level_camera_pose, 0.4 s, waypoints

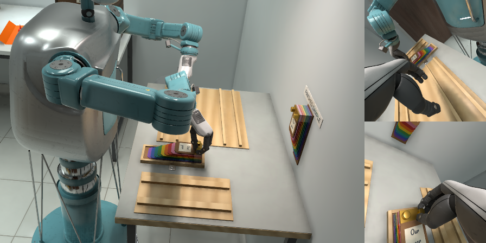R 111 748 952, 0 100 1, 68 1 -73, 6, tips 14 33 124, 24 55 125, 5 52 125. L 52 709 1244, 0 100 0, 5 0 100, 65, tips 15 -7 124, 21 -87 125, 4 -87 125. Base. Camera 808, 4 56 83, 100 -7 0
R528687488500600501568501427006t500500500i500500500m500500500 L513677561500600500505500600065t500500500i500500500m500500500 B500500500

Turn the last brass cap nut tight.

R528687488500600500578500437008t500499500i500501500m500501500 L513677561500600500505500600066m500500501
